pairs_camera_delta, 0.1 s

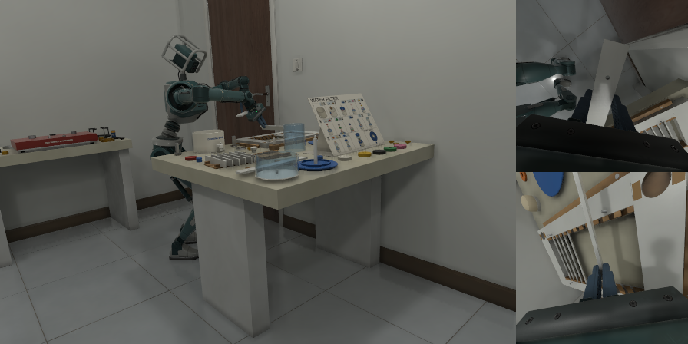R 37 -272 2108, 52 71 48, -62 70 -36, 5. L -88 -422 2516, 6 97 22, 99 -3 -13, 35. Base. Camera 1055, -6 -97 -22

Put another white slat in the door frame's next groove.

R: position x=+14 y=-7 z=+55 rotation rx=+2.8 ry=+0.1 rz=-3.6 grip=-5 | L: position x=+0 y=+0 z=+0 rotation rx=-0.1 ry=+0.0 rz=+0.0 grip=-35 | base forward=+0 left=+0 turn_left=+0.0
